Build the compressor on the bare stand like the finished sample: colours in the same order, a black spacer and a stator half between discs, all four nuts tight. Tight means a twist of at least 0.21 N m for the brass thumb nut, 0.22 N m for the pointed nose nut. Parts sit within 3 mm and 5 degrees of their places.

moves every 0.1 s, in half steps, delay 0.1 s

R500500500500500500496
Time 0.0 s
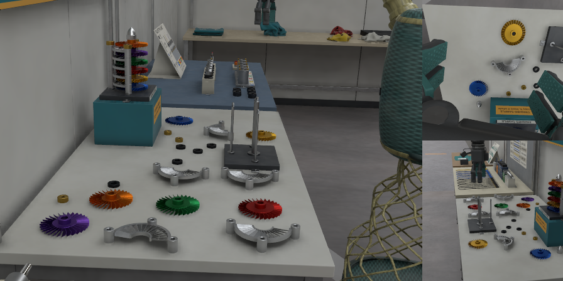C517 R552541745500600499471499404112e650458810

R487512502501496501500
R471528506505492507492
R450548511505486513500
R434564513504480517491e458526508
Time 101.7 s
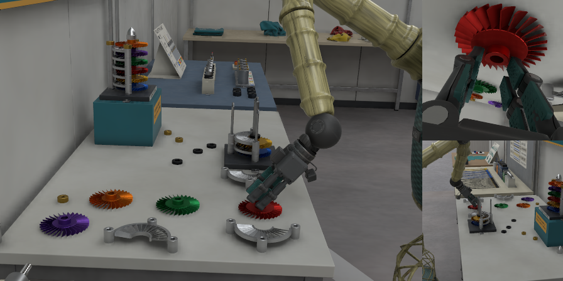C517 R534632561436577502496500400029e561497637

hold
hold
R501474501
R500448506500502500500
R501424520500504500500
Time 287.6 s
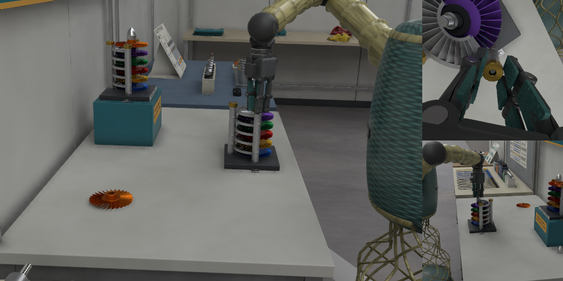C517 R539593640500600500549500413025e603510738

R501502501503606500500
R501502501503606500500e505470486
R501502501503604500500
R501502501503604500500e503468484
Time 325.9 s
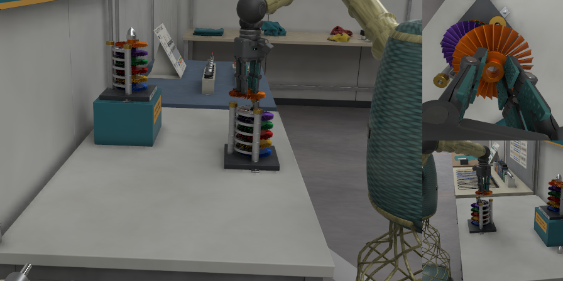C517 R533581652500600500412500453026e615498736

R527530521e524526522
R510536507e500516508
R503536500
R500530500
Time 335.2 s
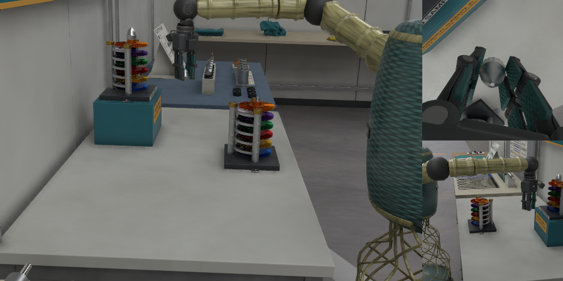C517 R483587726500600501581500559031e600528744

R571490416499462499500e542502516
R570490417499462499500e540502515
R570490417497462497500e535504512
R570490417497462497500e529504510
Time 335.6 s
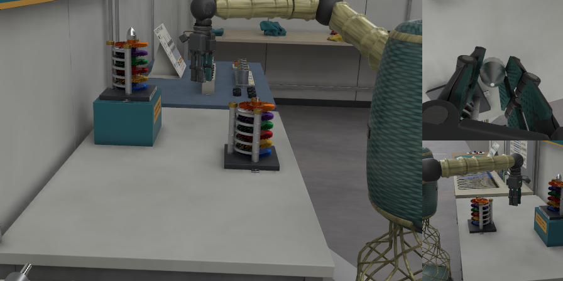C517 R498585708499600501561500579031e610528748

R570490417499462499500e527502509
R570490417499462499500e522500506
R570490417497462497500e517500505
R568490416497462497500e513500504
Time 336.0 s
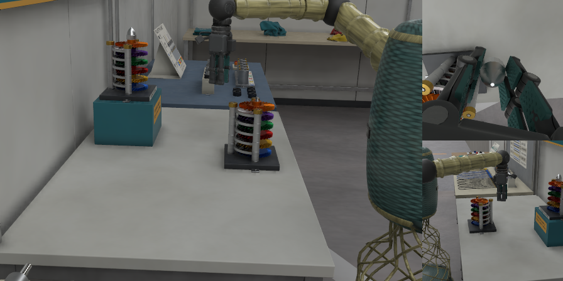C517 R512582691499600501536500593031e616528750

R570490417499462499500
R570490417500462497500
R570490417500462497500
R567492417497464497500
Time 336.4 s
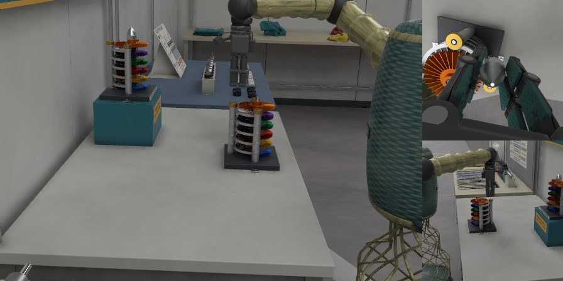C517 R525581675499600501512499599031e619527750

R564496423497466497500
R548506444499474499500e491500498
R528518463499484499500
R510516483497492497500
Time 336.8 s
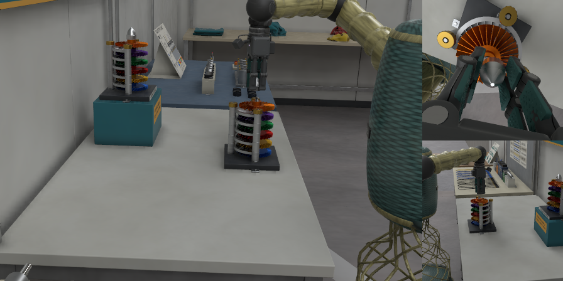C517 R538580660499600501488499599031e618525749

R503506494
hold
hold
hold
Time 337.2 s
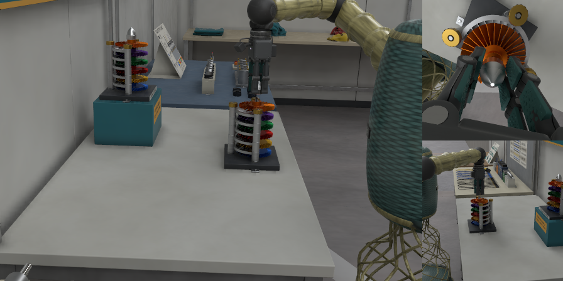C517 R540582658500600500485500599031e617525749

hold
R501500499
hold
hold
R500500500
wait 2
R499510499
R497518500
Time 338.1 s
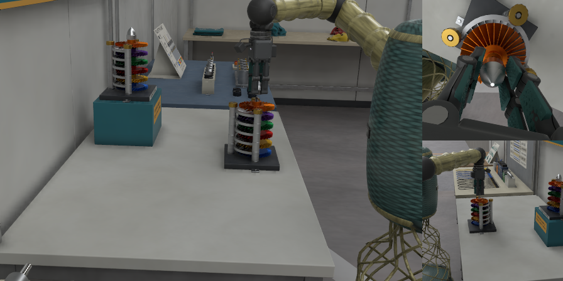C517 R540583658500600500485500599031e618526749

R499522501
R500520500
R501512499501500501500
hold
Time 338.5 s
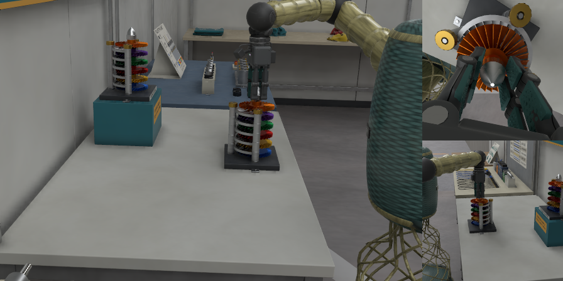C517 R540587658500600500484500599031e617527750

hold
R500500500500500500500
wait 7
R500502500500514500500
R499502499500532500500
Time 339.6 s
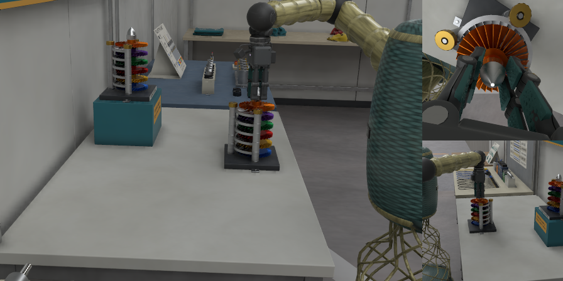C517 R540587658500600500486500599031e617527750

R499504499500560500500
R499504499500588500500e501488496
R500504500501600501500
R500504500501602501500e501490496
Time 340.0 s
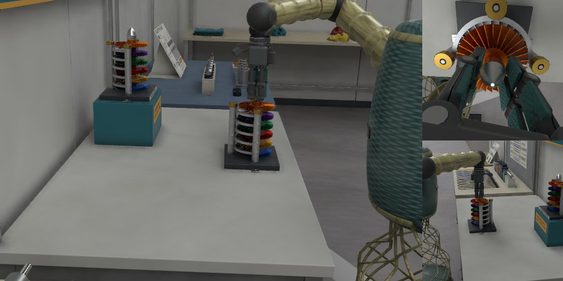C517 R540587658500600500527500596031e618525749

R500504500501602499500
R499504499501602499500
R499504499501604501500e501486496
R499504499501604501500
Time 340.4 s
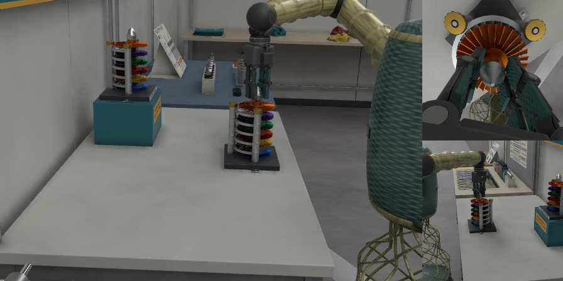C517 R540587658500600500591500542031e618522748

R499504499500602500500
R499504499500602500500e504486496
R499504499500604500500
R499504499501604501500e503486494
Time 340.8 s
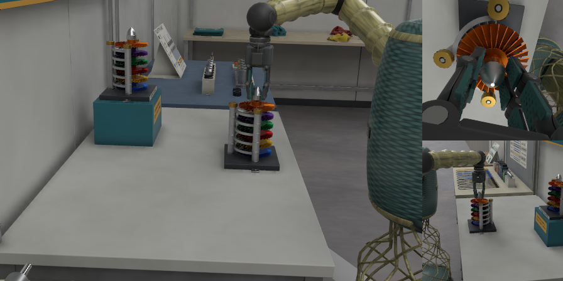C517 R540587658500600500597500477031e619518747

R499504499501602501500
R499504499500602500500
R499504499501602501500e501482493
R499504499501604501500
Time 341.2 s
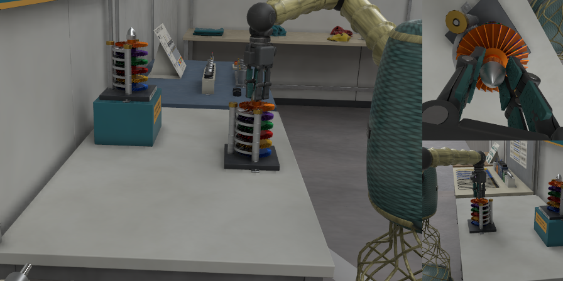C517 R540587658500600499546499411031e621514746

R497504500501606501500
R497504500501606501500e504476490
R497504500501606501500
R497504500501608501500e502476489
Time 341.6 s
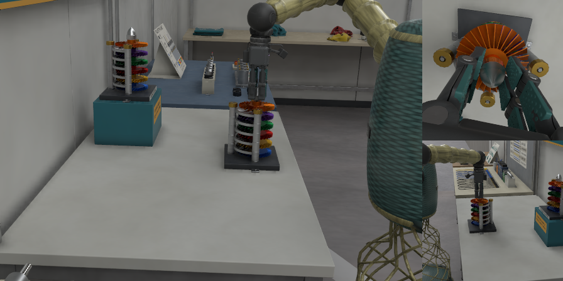C517 R540587658500600499470499405031e622510744

R499504501503608500500
R499502501503608500500e503470484
R499502501503608500500
R499502501503608500500e502464480
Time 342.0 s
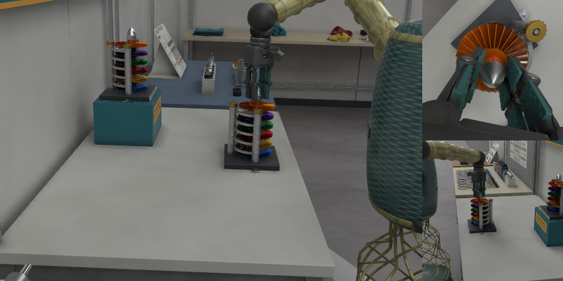C517 R540587658500600499410499456031e623504741

R499502501503604500500
R499502501501590499500e503466481
R500502503501572499500
R500502503501540499500
